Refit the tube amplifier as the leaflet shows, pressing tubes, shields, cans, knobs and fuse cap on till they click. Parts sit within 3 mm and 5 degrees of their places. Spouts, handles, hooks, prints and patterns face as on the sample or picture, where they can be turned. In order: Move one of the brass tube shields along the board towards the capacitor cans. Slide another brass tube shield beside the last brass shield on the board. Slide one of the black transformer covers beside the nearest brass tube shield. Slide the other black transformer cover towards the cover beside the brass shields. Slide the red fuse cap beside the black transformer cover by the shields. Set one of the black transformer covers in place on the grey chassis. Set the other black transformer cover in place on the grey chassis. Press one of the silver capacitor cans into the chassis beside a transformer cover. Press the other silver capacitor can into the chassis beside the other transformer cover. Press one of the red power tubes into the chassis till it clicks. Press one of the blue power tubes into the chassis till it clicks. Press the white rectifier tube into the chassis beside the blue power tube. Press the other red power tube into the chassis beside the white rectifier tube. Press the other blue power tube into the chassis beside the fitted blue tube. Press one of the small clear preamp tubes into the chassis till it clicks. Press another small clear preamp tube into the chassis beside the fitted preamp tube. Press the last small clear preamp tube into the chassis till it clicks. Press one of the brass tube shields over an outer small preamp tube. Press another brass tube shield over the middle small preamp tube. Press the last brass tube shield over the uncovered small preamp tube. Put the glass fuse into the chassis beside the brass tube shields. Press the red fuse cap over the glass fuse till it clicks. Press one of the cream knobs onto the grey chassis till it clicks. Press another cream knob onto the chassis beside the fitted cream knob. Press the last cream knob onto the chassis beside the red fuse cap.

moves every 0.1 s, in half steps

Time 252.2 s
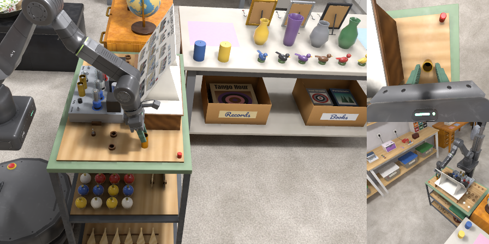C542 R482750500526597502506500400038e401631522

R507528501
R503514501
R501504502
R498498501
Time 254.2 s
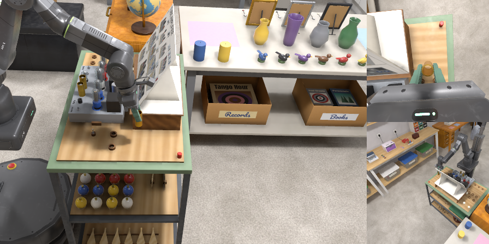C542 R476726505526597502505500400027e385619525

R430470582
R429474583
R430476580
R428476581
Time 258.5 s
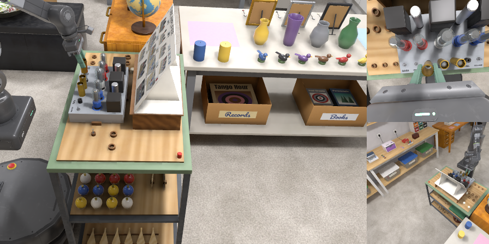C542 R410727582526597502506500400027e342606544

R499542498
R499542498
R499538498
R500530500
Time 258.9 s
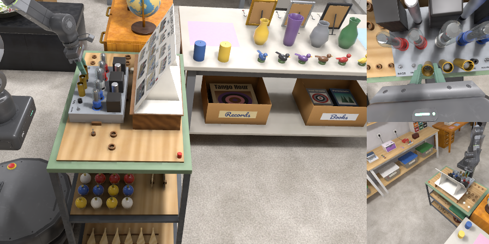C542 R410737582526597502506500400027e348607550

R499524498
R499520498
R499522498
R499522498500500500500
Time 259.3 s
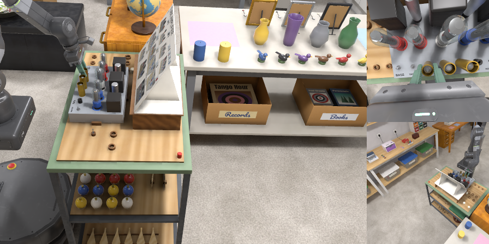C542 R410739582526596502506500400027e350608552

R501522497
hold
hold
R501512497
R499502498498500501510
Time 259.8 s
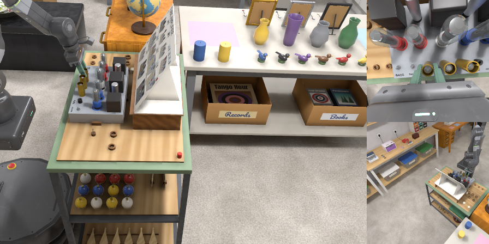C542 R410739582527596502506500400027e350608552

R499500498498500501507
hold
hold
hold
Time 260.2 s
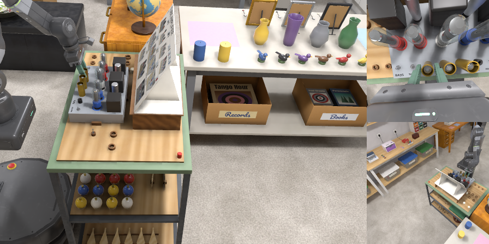C542 R410740582526596501506500400034e350608552

hold
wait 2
R502478499
R502454499
R498426496
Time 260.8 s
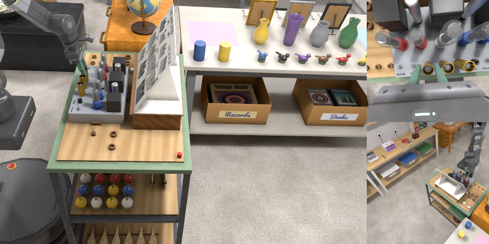C542 R411735582526596501506500400034e347607549

R500408491501500502500
R509412467502500504500
R518432436501502506500
R526468410498502510500
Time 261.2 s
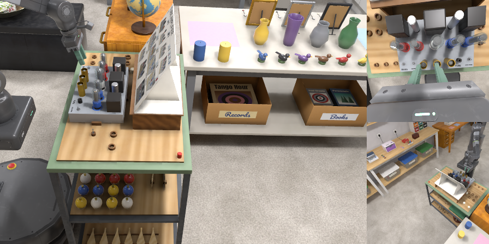C542 R412718575524597502505501400034e336604535

R529498398499500512482
R531512392499500512500
R530514391498500510500
R530516391496500511500
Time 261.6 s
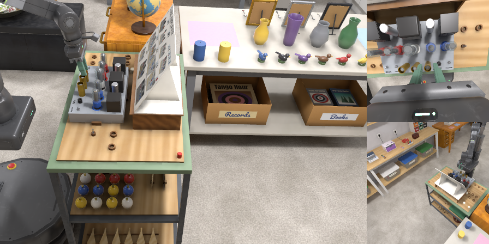C542 R418718553516599502506501400017e338604533

R530516391497500512500
R530516391497500512500
R530516391499502512500
R530520391498502510500
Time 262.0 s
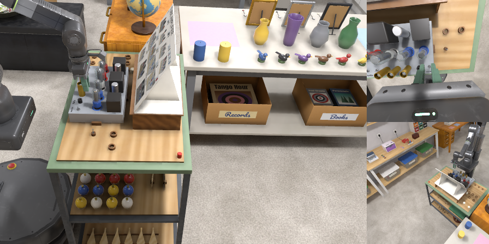C542 R425721530507600502505501400016e348605532

R530528395496500511500
R522554416495500509500
R516584441498500505500
R508602470499500503500
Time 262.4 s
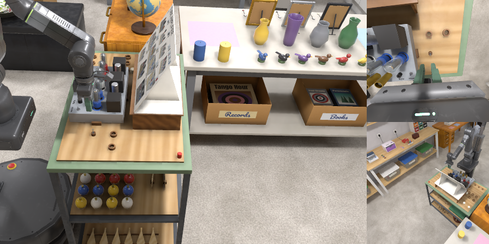C542 R430732513501600501505501400016e364609529

R501600488
R497578499
R498554501
R498526501
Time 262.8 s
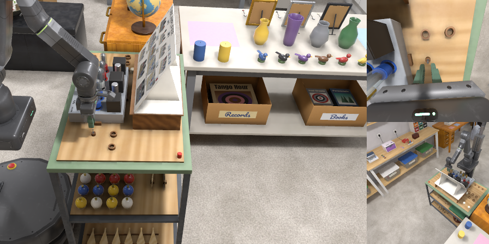C542 R430748511500600500505500400016e378615528

R497508499
hold
hold
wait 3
R497498504
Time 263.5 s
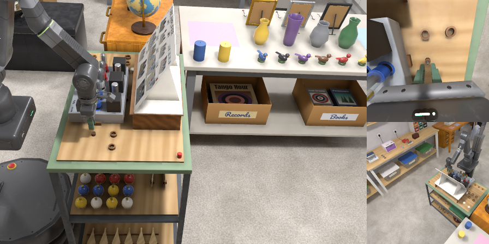C542 R430750511501600500505500400016e379616528

hold
hold
hold
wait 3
R499512498
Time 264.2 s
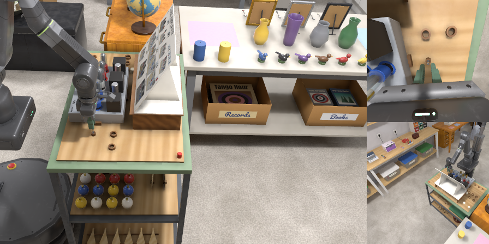C542 R430750511501600500505500400016e379616528

R499526498
R499532498
R499528498
R498516501
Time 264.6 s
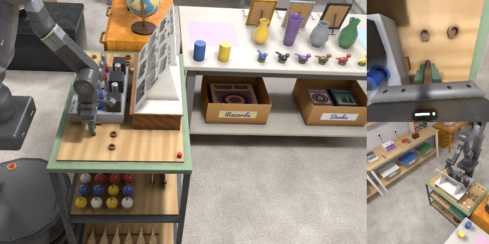C542 R430756511500600500505500400016e384619528

R498504501
R498498501498500501500
R497498499498500501484
R498500501500500500500
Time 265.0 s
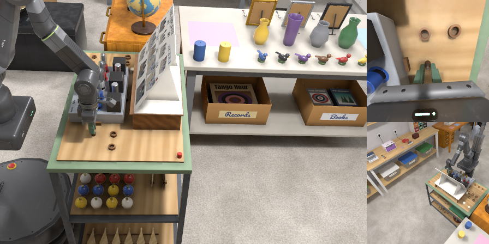C542 R430757511500600500505500400016e385619528

hold
hold
hold
hold
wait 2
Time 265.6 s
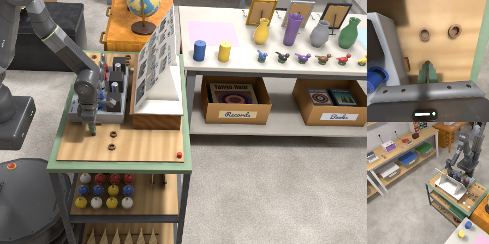C542 R430757511500600500505500400005e385619528

R498480501
R495458507
R484436523
R474426543
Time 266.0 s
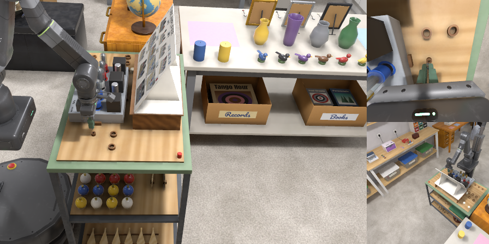C542 R429749513500600500505500400005e377615529

R462432565
R455444577
R449452584
R450456586
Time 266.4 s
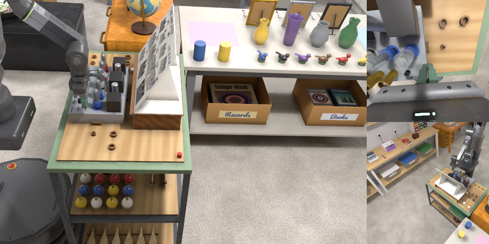C542 R420736528500600499505499400005e359608534

R453468582
R456486574
R472510549
R488528521
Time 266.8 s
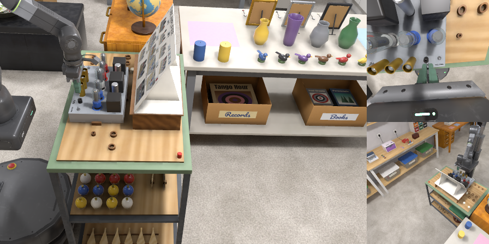C542 R412733543500600499505499400005e350606537

R497524504
hold
R499500498
hold
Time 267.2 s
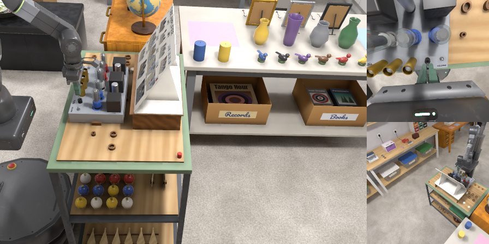C542 R411736544500600500505500400005e352607538

R500500500
hold
R500500500
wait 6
R500510500
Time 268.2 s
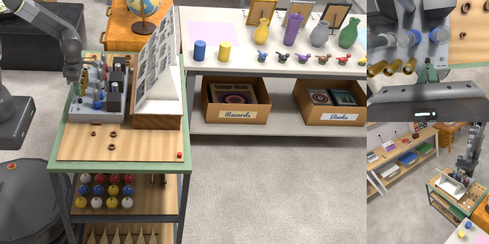C542 R412736544500600500505500400005e352607538

R500518500
R500520500
R498520501
R498520501
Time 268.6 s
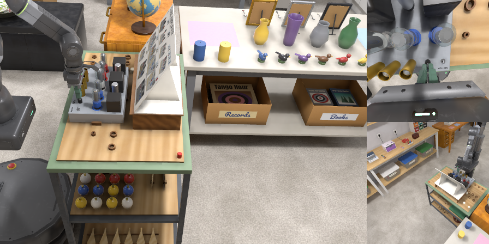C542 R412741544500600500505500400005e356608540

R500518500
R499512498
hold
hold
hold
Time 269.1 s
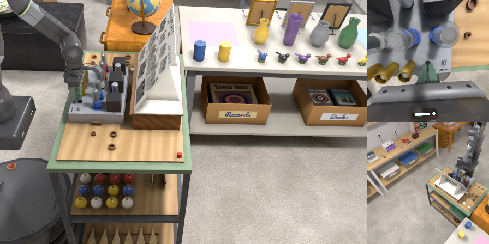C542 R412743544500600500505500400005e358608540

hold
R497500499500500500510
R497500499500500500508
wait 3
R500500500
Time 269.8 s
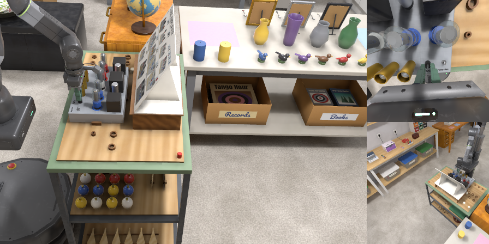C542 R411743544500600500505500400013e358608540

hold
hold
hold
R501480497
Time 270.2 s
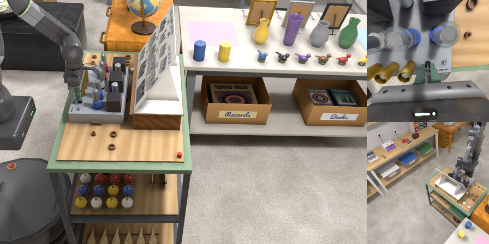C542 R412743544500600500505500400013e359608541

R504458494
R518446474
R538448451500500496500
R555472429500500496500
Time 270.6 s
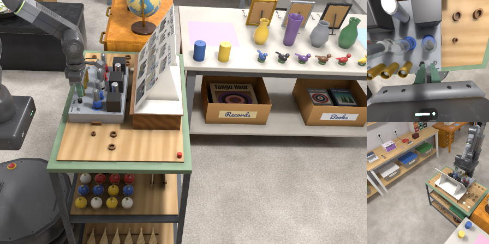C542 R417732537502600500505500400013e352606536

R564498416499500494500
R569516412499500494500
R569518412499500494515
R567516413499500494500
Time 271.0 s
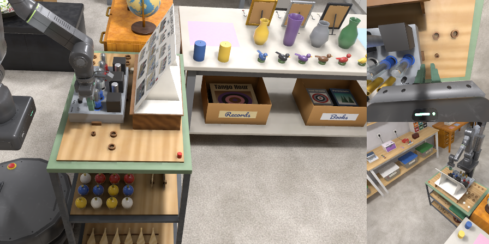C542 R432735518506600501505500400013e363609532

R567516413500500491500
R570516414500500491500
R572518415499500494500
R578518423499500494500
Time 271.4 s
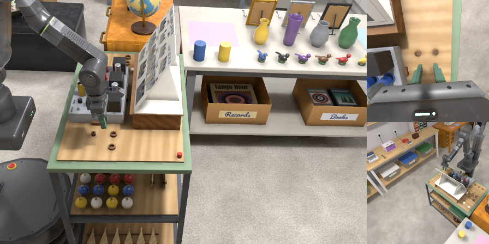C542 R447739500511599501506501400028e377615524

R585518433498500492500
R594516446498500492500
R601516461498500492500
R605516474500500491500
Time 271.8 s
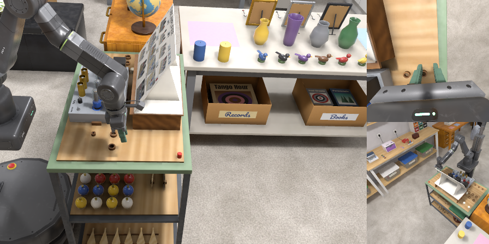C542 R468742489516599501506500400028e391624518

R607514487500500491500
R608514495500500491500
R611514500
R611514500499500494500
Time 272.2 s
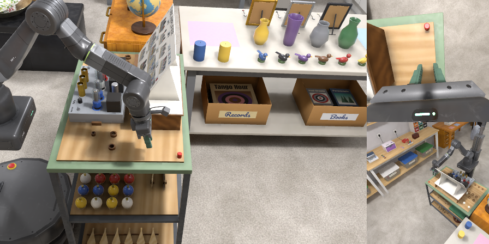C542 R492746488520598501506500400028e405636516

R609514501500500491500
R605514501500500491500
R596514501501500493500
R567522501
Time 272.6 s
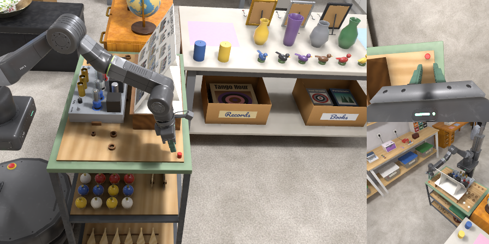C542 R513749488524597502506500400028e418651515

R534526502500500496500
R512518501
hold
hold
hold
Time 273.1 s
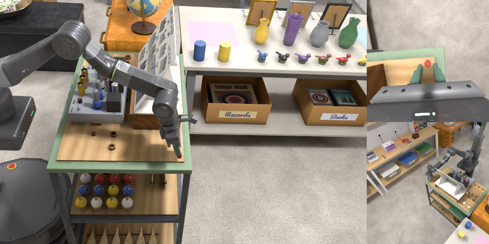C542 R516753488526597502506500400028e421656515

hold
hold
R496496502
hold
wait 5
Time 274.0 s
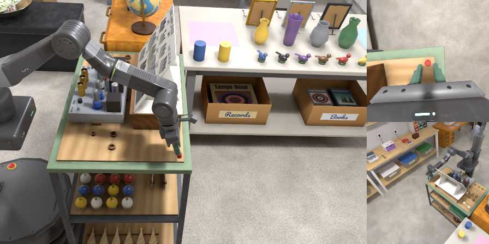C542 R516753488526597502506500400028e421656515

R501514502
R505530502500502500500
R508538503
R508532503
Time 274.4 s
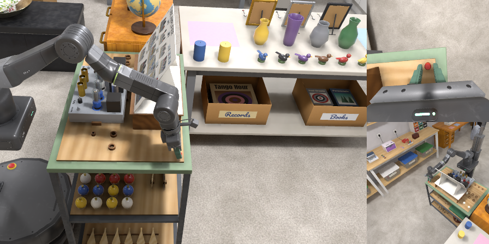C542 R517759488526597502505500400028e423660515

R503518501
R500504500
hold
R498498501500500500479
hold
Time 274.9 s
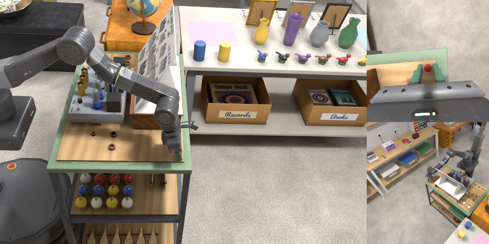C542 R518761488526597502505500400028e424661515

hold
hold
hold
hold
R491478500
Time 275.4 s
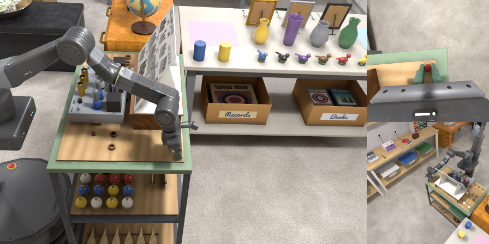C542 R518761488526597502505500400016e424661515

R478458500
R448450498
R417458498
R396466496
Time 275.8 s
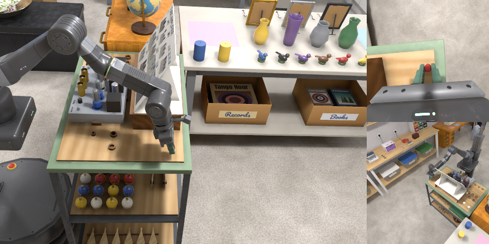C542 R510753488526597502505500400016e417649515

R387476496
R385482495
R385482495
R385482495
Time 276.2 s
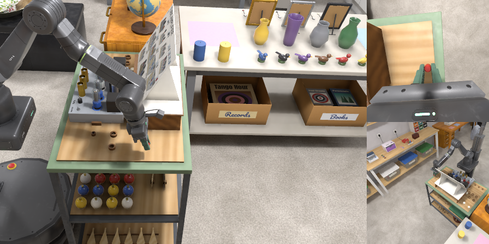C542 R484748486526597502505500400016e402633515

R386482497
R386482503
R387480514
R393480531
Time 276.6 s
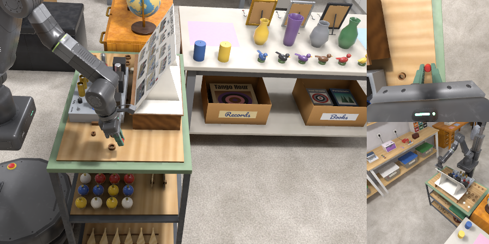C542 R460744487526597502505500400016e387621516

R398480546
R408480564
R417480577
R429482589
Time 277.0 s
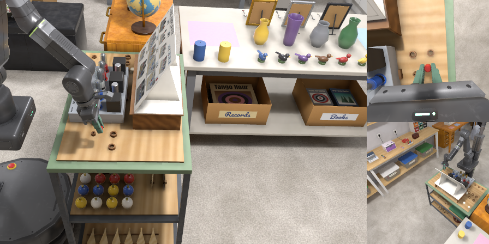C542 R440740499526597501505500400016e371612523

R437482595
R439482595
R440482597
R440484597
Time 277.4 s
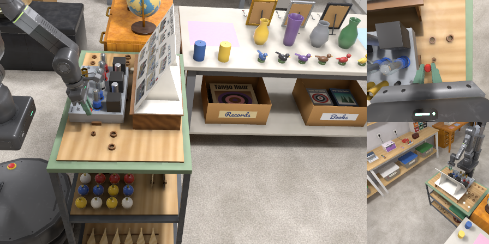C542 R427736520526597501505500400016e356607531

R440484597
R441484595
R446486588
R463502562
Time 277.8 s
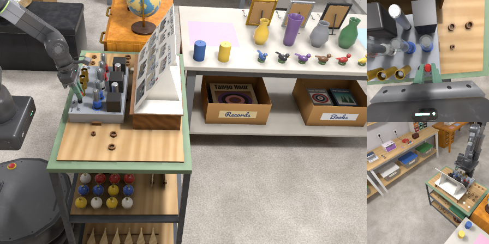C542 R414733539526597501505500400016e342605534

R479518534
R493518514
R500506504500500500500
hold
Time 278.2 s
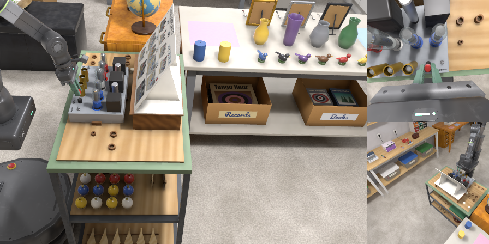C542 R412736544526597502505500400016e343605535

R500498500
hold
hold
R501500497
R501502497
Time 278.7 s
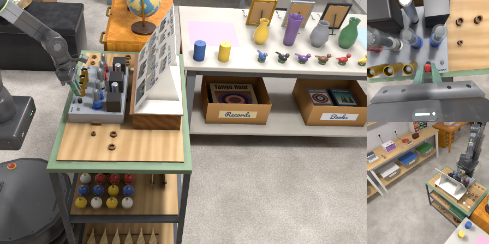C542 R412736544526597501505500400016e343605535

hold
R500500500
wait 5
R500508500
R498518501
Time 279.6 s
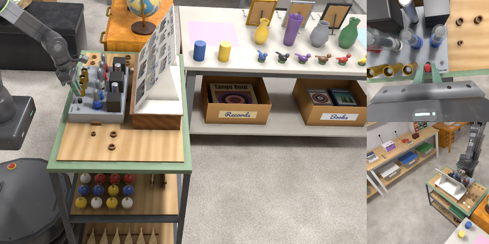C542 R412737544526597501505500400016e344605536

R497522499
R499522498
R500522500
R498522501
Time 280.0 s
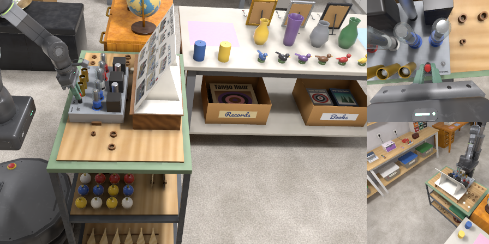C542 R412741544526597501505500400016e350606538

R500522500
R499522498
hold
R497522499
